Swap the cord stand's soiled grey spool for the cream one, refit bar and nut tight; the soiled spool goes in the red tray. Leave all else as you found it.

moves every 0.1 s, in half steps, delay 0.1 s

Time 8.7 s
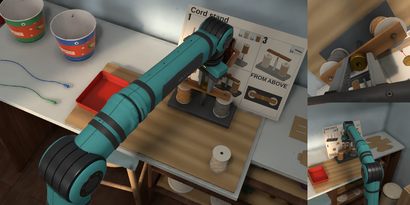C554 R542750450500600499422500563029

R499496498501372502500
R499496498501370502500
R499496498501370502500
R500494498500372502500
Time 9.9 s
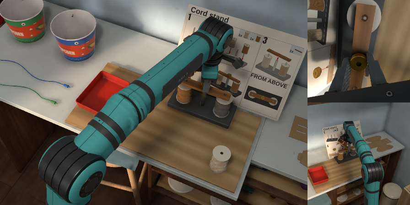C554 R542750450500600500500500400029

R498494498500380500500
R499494498500416500500
R499494497500456500500
hold
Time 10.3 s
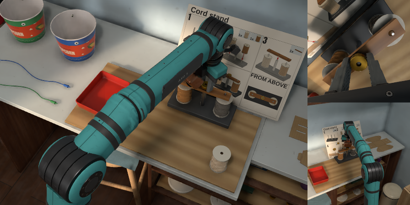C554 R542750450500600500560500420029

hold
hold
R498496499500502500510
hold
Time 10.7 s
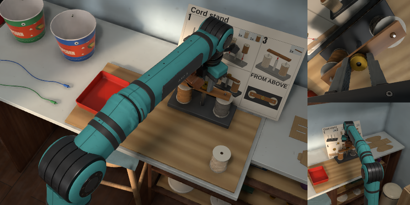C554 R542750450500600500562500422039

R498496499
hold
R500498497500506500500
R500498497500544500500
R500498497500590500500
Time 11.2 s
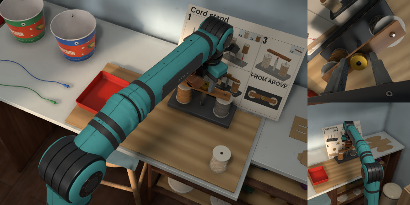C554 R542750450500600500561500421039

R498498499500624500500
R498498499500634500500
R499498498500636500500
R500498498500636500500
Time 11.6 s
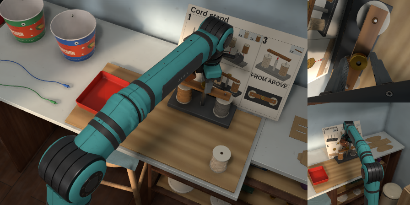C554 R542750450500600500493500400039

R500498498500636500500
R499498498500634500500
R499498498500634500500
R497498497500636500500
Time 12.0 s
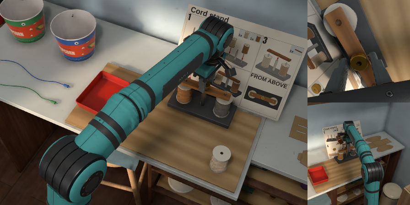C554 R542750450500600499429499430039

R498498499500636500500
R499496497501636498500
R498496498500634498500
R498496498500636498500
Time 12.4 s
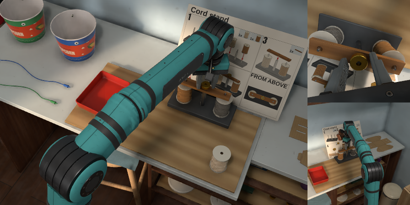C554 R542750450499600500401499515039

R498498499500636500500
R499498498500636500500
R499498498500634500500
R498498499498634499500
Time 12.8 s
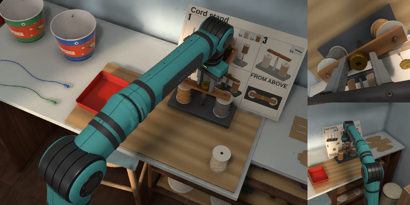C554 R542750450499600500444500583039

R498498499498636499500
R501498498498636499500
R500496498500636500500
R500496498500628500500
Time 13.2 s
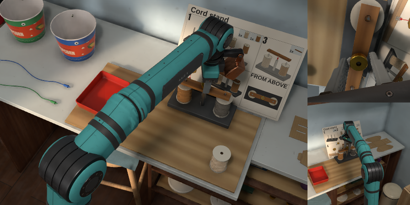C554 R542750450499600500523500597039

R497498499499590498500
R499498498
hold
R499496499500500500461
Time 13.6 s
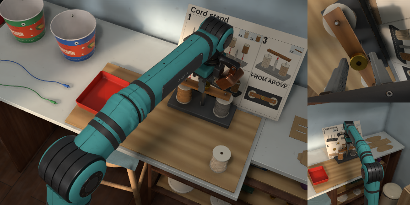C554 R542750450500600500567500575039

hold
R499498499
hold
R499498499500492500500
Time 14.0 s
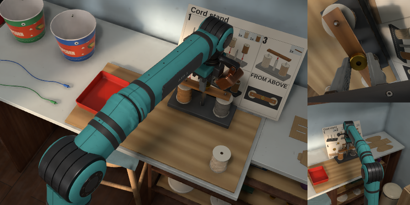C554 R542750450500600500566500575029

R499498499501454501500
R499498498501410502500
R499498498501378502500
R499498498500368500500
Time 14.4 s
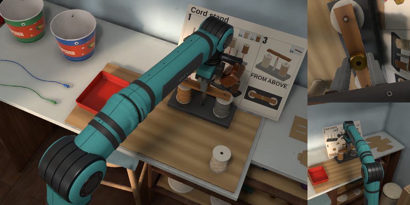C554 R542750450500600500529500596029

R499498498500366500500
R498498498500364500500
R498498498500364500500
R499498497500364500500
